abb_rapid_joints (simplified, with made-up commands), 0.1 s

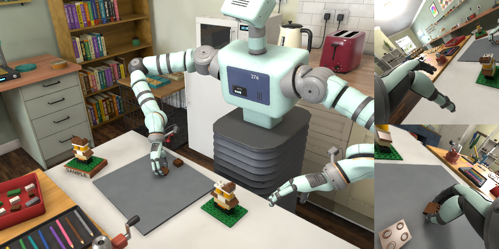R joints 69 73 -91 121 37 -33 91, 440 -161 25, -11 28 -95, 93 37 0, 27, tips 13 18 104, 17 57 105, 3 58 105. L joints 5 74 13 108 125 -63 -3, 465 357 200, 10 -39 -91, -82 48 -30, 81, tips 13 10 103, 18 -89 104, 3 -90 105. Torso joints 194. Base. Camera 1036 581 739, -62 -62 -48, -69 72 -5
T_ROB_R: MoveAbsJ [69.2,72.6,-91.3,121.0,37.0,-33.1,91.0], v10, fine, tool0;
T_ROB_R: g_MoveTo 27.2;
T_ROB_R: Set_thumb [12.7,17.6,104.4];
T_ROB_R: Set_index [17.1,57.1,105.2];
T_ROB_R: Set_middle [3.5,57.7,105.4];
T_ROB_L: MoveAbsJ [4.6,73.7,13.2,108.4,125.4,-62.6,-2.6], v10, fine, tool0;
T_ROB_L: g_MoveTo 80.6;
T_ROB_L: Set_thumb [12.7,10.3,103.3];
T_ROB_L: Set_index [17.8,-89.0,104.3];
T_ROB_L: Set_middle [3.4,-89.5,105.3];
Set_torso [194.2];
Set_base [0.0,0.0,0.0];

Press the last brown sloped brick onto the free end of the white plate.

T_ROB_R: MoveAbsJ [70.9,73.2,-91.3,122.7,38.9,-34.6,91.3], v80, fine, tool0;
T_ROB_R: g_MoveTo 12.7;
T_ROB_R: Set_thumb [13.6,29.2,102.1];
T_ROB_R: Set_index [16.9,49.2,103.3];
T_ROB_R: Set_middle [3.6,53.9,104.3];
T_ROB_L: Set_thumb [12.7,10.2,103.3];
T_ROB_L: Set_middle [3.4,-89.4,105.3];
Set_base [0.1,0.2,0.0];
